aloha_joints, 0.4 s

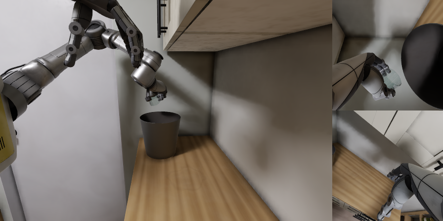R joints 119 60 -66 105 -85 97 -107, 483 -72 464, 0 0 -100, 100 0 0, 104, tips 9 -10 133, 25 112 135, 7 113 135, -11 113 131. L joints 127 66 -130 103 -114 93 -120, 579 453 287, -29 73 -62, -90 -43 -8, 47, tips 13 -17 134, 25 -80 135, 7 -79 136, -11 -78 131. Torso joints 769. Camera 578 -418 451, 7 96 -25, 100 -7 0
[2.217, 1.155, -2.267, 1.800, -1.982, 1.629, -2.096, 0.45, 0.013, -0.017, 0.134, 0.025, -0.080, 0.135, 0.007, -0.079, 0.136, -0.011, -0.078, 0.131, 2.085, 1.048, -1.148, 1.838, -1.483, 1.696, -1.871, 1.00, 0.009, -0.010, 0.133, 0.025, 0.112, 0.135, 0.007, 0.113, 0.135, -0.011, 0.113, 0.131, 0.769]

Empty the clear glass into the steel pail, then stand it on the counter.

[2.216, 1.147, -2.263, 1.794, -1.978, 1.631, -2.096, 0.31, 0.015, -0.042, 0.130, 0.024, -0.068, 0.133, 0.006, -0.071, 0.133, -0.011, -0.074, 0.131, 2.085, 1.049, -1.148, 1.839, -1.483, 1.696, -1.871, 1.00, 0.009, -0.010, 0.133, 0.025, 0.112, 0.135, 0.007, 0.113, 0.135, -0.011, 0.113, 0.131, 0.769]
